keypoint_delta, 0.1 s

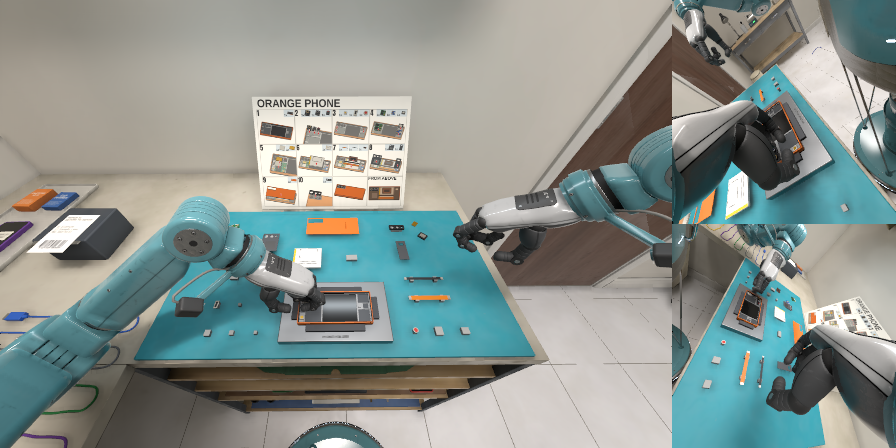R 246 315 233, 0 100 0, -91 0 42, 13, tips 17 27 106, 17 67 108, 6 43 74. L -72 413 181, 0 100 -9, -100 0 -7, 6, tips 18 -32 106, 18 -62 108, 7 -44 74. Base. Head 0 46. Camera 466, 0 72 70, 100 0 0

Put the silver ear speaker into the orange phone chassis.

R500500500504500498496500502t500500500i499500500m500500500 L452495509497500499506500499t500501500i500500500m500501501 B500500500
